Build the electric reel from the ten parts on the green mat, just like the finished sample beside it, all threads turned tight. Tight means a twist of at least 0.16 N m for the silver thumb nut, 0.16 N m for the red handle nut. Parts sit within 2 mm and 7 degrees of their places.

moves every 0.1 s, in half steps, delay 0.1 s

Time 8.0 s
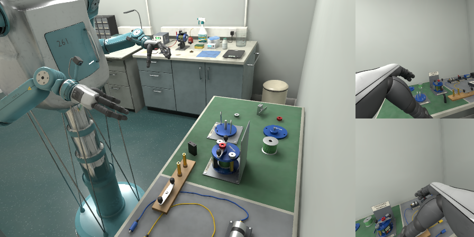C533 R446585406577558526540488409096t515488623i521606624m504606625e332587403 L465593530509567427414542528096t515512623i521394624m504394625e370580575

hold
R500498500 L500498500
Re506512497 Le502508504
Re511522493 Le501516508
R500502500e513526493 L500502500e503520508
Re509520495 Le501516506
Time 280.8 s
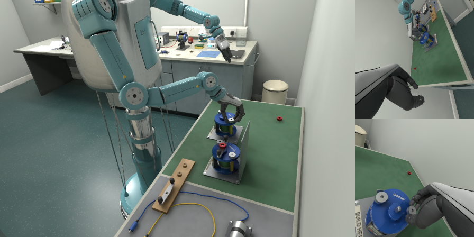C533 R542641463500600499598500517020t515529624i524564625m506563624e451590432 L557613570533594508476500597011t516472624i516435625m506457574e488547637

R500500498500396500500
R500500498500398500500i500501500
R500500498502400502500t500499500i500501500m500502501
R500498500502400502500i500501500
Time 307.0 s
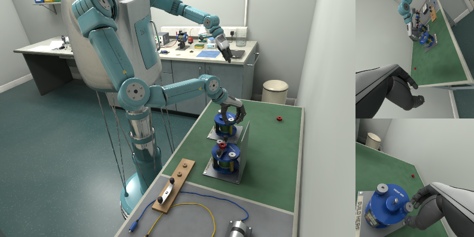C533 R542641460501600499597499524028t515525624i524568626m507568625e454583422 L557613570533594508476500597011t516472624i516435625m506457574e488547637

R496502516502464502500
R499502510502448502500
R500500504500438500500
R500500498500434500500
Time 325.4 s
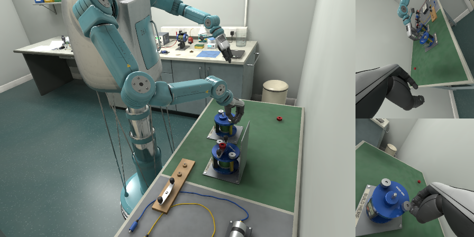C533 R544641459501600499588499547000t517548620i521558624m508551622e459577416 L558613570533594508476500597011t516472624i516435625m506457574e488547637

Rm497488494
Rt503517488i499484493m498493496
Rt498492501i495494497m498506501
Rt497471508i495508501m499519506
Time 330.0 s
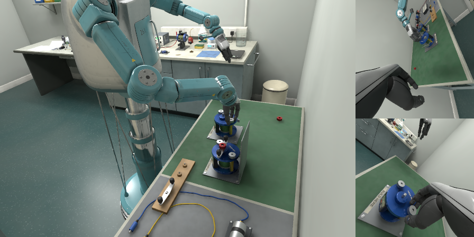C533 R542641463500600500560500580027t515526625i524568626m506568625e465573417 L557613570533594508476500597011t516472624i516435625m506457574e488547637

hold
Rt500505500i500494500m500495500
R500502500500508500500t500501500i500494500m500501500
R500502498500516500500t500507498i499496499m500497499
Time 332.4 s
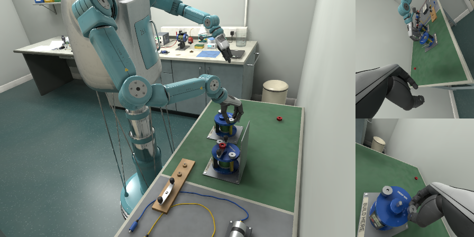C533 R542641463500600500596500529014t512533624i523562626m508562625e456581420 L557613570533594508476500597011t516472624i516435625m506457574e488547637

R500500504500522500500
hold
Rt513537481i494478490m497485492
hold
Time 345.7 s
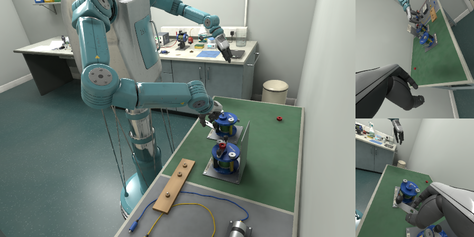C533 R516629444484595525586501552007t515530624i516559625m506545563e440563395 L557613570533594508476500597011t516472624i516435625m506457574e488547637

R528490539500538500500
R528492539502538500500
R528492539500540500500
R526494539500540500500
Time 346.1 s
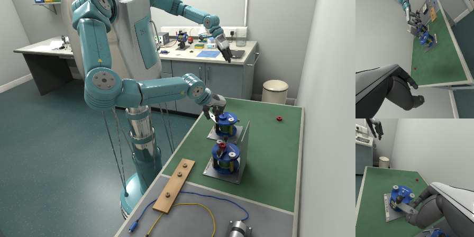C533 R522627453492595529597500526007t515530624i516559625m506545563e440567398 L557613570533594508476500597011t516472624i516435625m506457574e488547637

R528494537500540500500
R528496537500540500500
R528498539500540498500
R526502539500540498500
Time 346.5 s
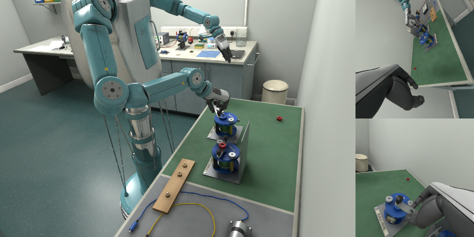C533 R528626461500595530600501497007t515530624i516559625m506545563e442577407 L557613570533594508476500597011t516472624i516435625m506457574e488547637

R526508537498540500500
R522518533498538500500
R517526526498536500500
R508528515500526500500
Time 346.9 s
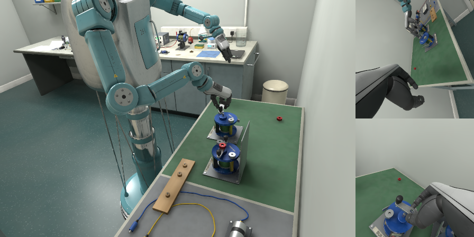C533 R534628469509595529595500468007t515530624i516559625m506545563e445587422 L557613570533594508476500597011t516472624i516435625m506457574e488547637

R502524504500514498500t502514496
R498516500
R498508500
R500504500
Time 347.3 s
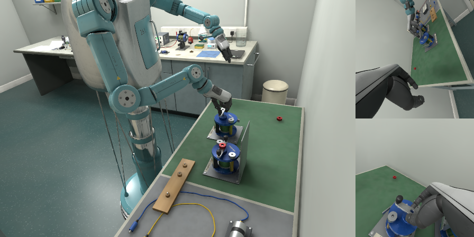C533 R535633471514595528590500456007t516530624i516559625m506545563e444590428 L557613570533594508476500597011t516472624i516435625m506457574e488547637

hold
hold
hold
R502502500498502500500e506500499
R502506500494506499500
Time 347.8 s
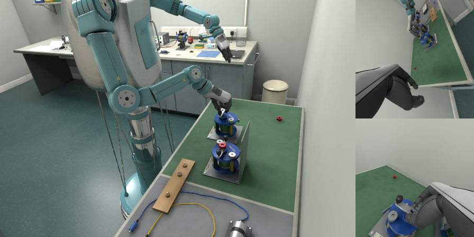C533 R535634471514595527590500457007t516530624i516559625m506545563e444590428 L557613570533594508476500597011t516472624i516435625m506457574e488547637

R502508500494506501500
R500510500
R500510500
R500510500
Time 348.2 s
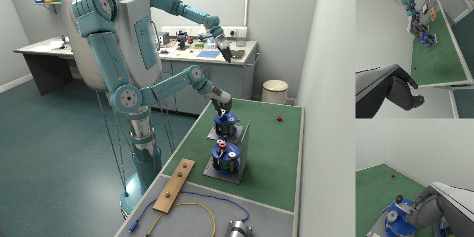C533 R535635471514596524589498454007t516530624i516559625m506545563e445591430 L557613570533594508476500597011t516472624i516435625m506457574e488547637

R500508500
R500506500
R500504500
R500504500
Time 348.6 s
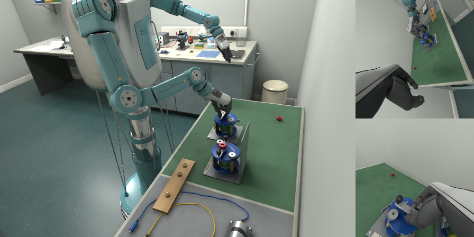C533 R535637470514596524589499454007t516530624i516559625m506545563e445591430 L557613570533594508476500597011t516472624i516435625m506457574e488547637

R500506500
R500506500
R500506500
hold
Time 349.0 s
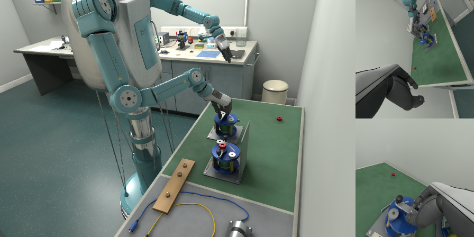C533 R535638471514596524589498454007t516530624i516559625m506545563e444591430 L557613570533594508476500597011t516472624i516435625m506457574e488547637

R500500500
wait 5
Rt501510498i501490497
Rt500503499i500497499
Rt500499500i500501500
R500500500t500499500i500501500
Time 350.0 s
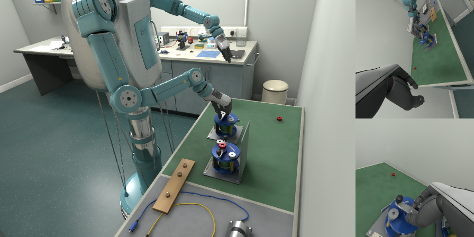C533 R535638471514596524589499454008t516529624i516560625m506545563e444591430 L557613570533594508476500597011t516472624i516435625m506457574e488547637

Rt500498500i500502500
Rt500498500i500502500
Rt501496500i500503500
Rt500498500i500505500m500500502
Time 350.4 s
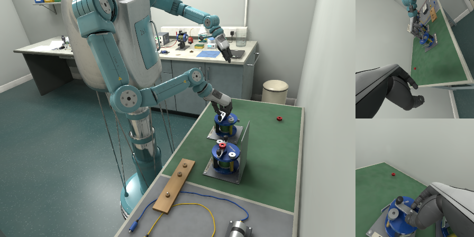C533 R535638471514596524589499454012t515527624i516562625m506545563e444591430 L557613570533594508476500597011t516472624i516435625m506457574e488547637

Rt499500500m500498507
Rt499501500i499503500m500499505
Rm500498505
R500498500i500501500m500499504
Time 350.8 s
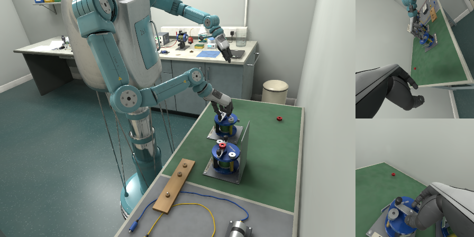C533 R535638471514596524589499454015t515525624i515567625m506543568e444591430 L557613570533594508476500597011t516472624i516435625m506457574e488547637

R500496500
R500492500
R500486500m500501502
R500476500
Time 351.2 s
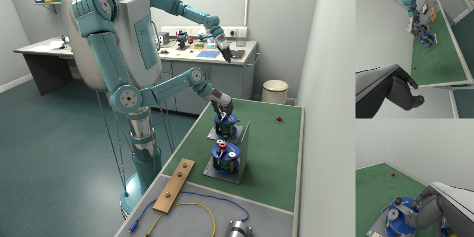C533 R535637471514596524589499454014t515526624i515568625m506542572e445591430 L557613570533594508476500597011t516472624i516435625m506457574e488547637

R500470498m500501502
R500472500
R500480500
R500490500
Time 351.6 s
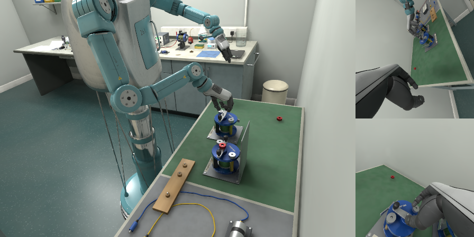C533 R535631470514596524589498454015t515526624i516568625m506543574e445591429 L557613570533594508476500597011t516472624i516435625m506457574e488547637

hold
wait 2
Rt500495501i500507501m499500505
Rt500483502i500519502m499506525
Rt500471501i503526501m498530544
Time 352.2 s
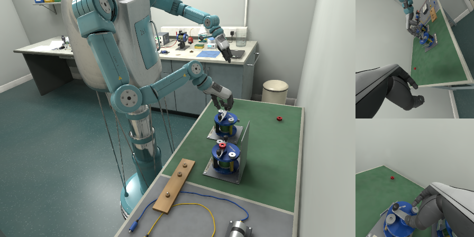C533 R535630470514596524589499454017t515525624i516570626m506543575e445590429 L557613570533594508476500597011t516472624i516435625m506457574e488547637

Rt500469498i506525498m502554542
Rt500478497i504517497m504554525
Ri503511497m500532506
Ri503505499m500516500
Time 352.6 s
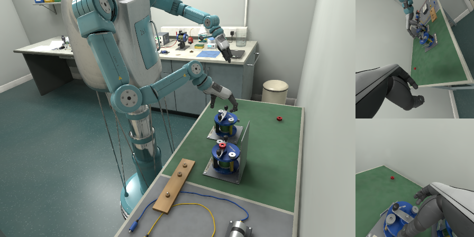C533 R535630470514596524589499454089t515492624i521601626m507591625e445590429 L557613570533594508476500597011t516472624i516435625m506457574e488547637

hold
B500501501
B502504509
B506510522
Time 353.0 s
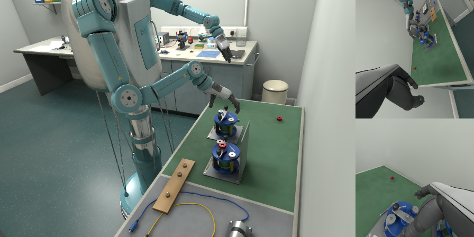C533 R535630471514596524589499454096t515488623i524606624m507606625e446590429 L557613570533594508476500597011t516472624i516435625m506457574e487547637

B510517536
B513523548
B515527559
B517531566
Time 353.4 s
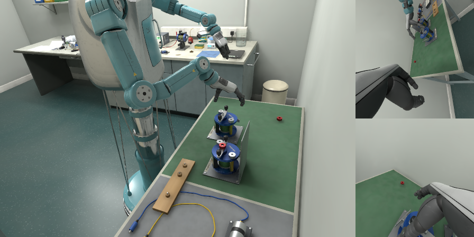C533 R545630487511596525593499463096t515488623i524606624m507607625e459590437 L556613589532594512466500594011t516472624i516435625m506457574e480547648

B518533570
B517534571
B517533570
B516530564
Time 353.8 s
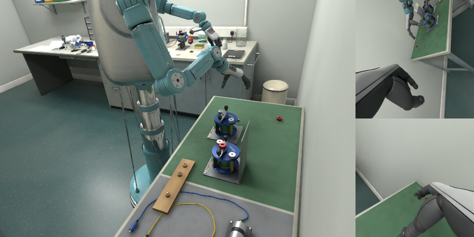C533 R559630525506596527599499484096t515488623i524606624m507607625e486590458 L549613627529594518447500585011t516472624i516435625m506457574e461547669

B514526556
B511521546
B508515533
R498498498 B505508519
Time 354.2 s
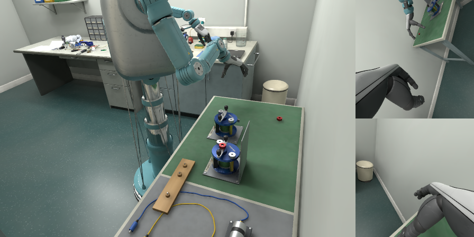C533 R563630559501596527600499501096t515488623i524606624m507607625e504590480 L536613657526594523433500574011t516472624i516435625m506457574e442547683

hold
hold
hold
hold
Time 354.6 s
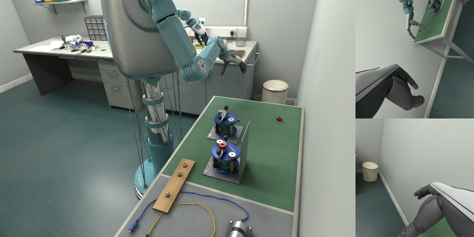C533 R563630565500596528600499505096t515488623i524606624m507607625e507590484 L533613662525594524430500572011t516472624i516435625m506457574e439547685

hold
R500484498t500509501i500496501m500495500
R503468492498500500500i500490501m500490500
R515462474496498500500t500508501i500487501m500488500
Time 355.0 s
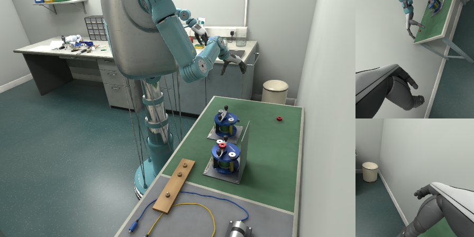C533 R563629564500596528600499505096t515490624i524604625m507606625e507590484 L533613662525594524430500572011t516472624i516435625m506457574e439547685

R527468453494498501500t500506500i500496500m500490500
R540482430492498501500t500506500i500497500m500495500
R546498417492496499500t500503501i500500499m500499500
R548510411492496499500t500508501i500495500m500497500e513466437
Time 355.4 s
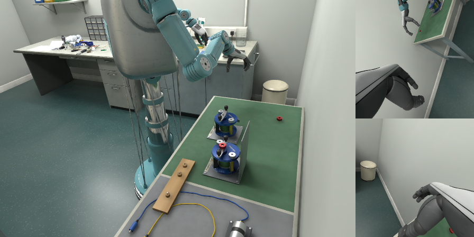C533 R569622555500597524600499506078t515500624i524594626m507593625e510587477 L533613662525594524430500572011t516472624i516435625m506457574e439547685

R548518411492496501500t500501500i500498500m500499500e511464441
R550522413492498501500t500505500m500498500e508466449
R548524413492498499500t500497499m500501500
R548524411490496499500
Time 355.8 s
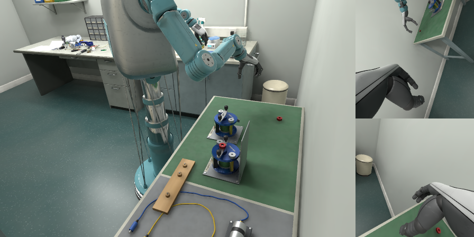C533 R579626536499598518600500509071t515505625i524591626m507591625e512580465 L533613662525594524430500572011t516472624i516435625m506457574e439547685

R548524411490496499500
R548522413492498499500t500499500
R548524413492498499500
R548526413492496499500
